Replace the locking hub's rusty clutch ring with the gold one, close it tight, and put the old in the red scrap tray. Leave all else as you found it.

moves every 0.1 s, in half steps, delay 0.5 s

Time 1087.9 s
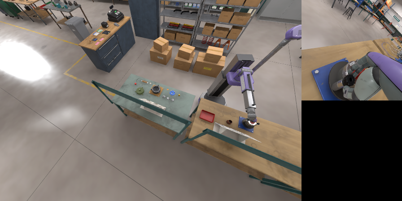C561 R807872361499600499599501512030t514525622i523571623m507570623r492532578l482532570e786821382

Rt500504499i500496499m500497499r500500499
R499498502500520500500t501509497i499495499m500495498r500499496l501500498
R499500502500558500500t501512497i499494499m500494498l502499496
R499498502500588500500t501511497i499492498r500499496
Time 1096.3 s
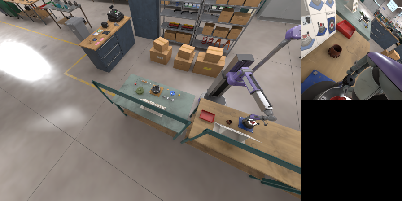C561 R807872361500600500414500551025t515527622i524567623m506567623r493529565l483530557e832821375

R498496504496384498500r499501506l500501504
R498496504496384498500r499501504l500501506
R496496503496384498500m500501500r500501503l500501506
R497498501496386498500l500501502
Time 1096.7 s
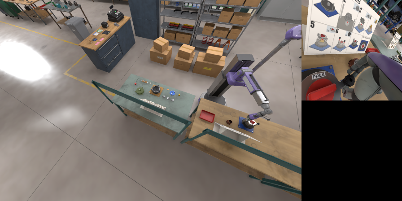C561 R808872361500600501403500475031t515524622i524570623m506570623r493529567l483530559e832821396

R497498501496384498500l500501502
R497496501496384498500
R497496501499386497500
R497498501499384497500
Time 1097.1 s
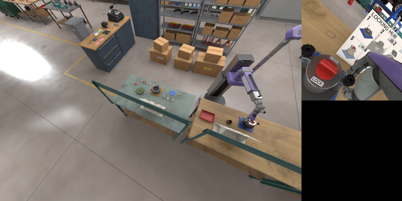C561 R808872361500600502463502407031t515524622i524571623m506570623r491531576l482531567e818821412

R498498499500382496500
R498498499502384496500
R500496500501384498500
R499496502501384498500
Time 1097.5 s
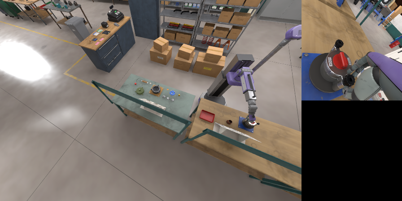C561 R808872361499600500543501410032t515524622i524571623m506571623r492532578l482532570e800821410

R499498502503390499500t500504500i499495500m500497500
R500498500503400499500t500505500i499494500m500495500
R499496502503426499500t500505500i500493500
R499496502503462499500t500501500i500493499m500495500
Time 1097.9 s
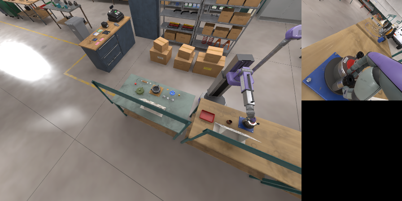C561 R808872361499600499596501472032t515524622i524571623m506571623r492532578l482532570e787821393

Rt500499500i500498500m500495500
Rt500504499i499496500m500499500
Rt500512497i499494499m500497499r500499498l500500499
R497498501500520500500t501515495i499491498m500495497r500499496l501499496
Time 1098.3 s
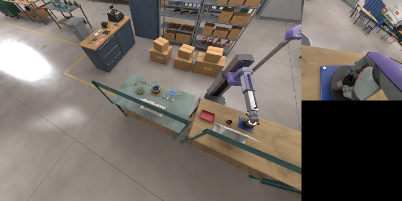C561 R807872361500600499589501545025t515527622i524567623m506567623r492532578l482532570e789821372

R499498502500556500500
R499498502500588500500i498490498m500493497r500499496l502499496
R499498502500606500500t501514496r500499496l501500496
R499498502498614499500t502516495i498489497m500492497r500499496l501500496
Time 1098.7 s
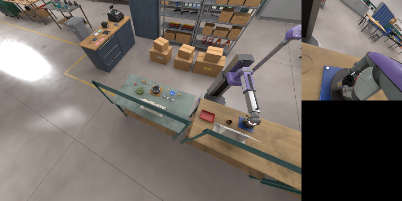C561 R808872361500600500585500553023t516527622i524565623m506565623r492532578l482532570e791821368

R499498502497614501500t502518494i498488497m499491497r500499496l501500496
R498498504497616501500t503519494r500499496l501500496
R498498504497616501500r500499496
R499498502497614501500r500499496l500500497
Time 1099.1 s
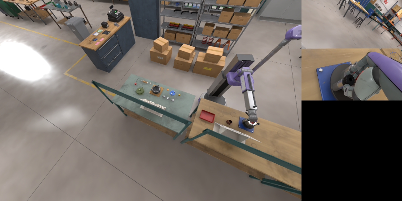C561 R807872361499600501599501510021t515529622i524565623m506565622r492530574l483531565e787822376

R499498502497614501500r500500496
R499498502499614502500
R501498503499616502500r500500497
R501498503498614504500
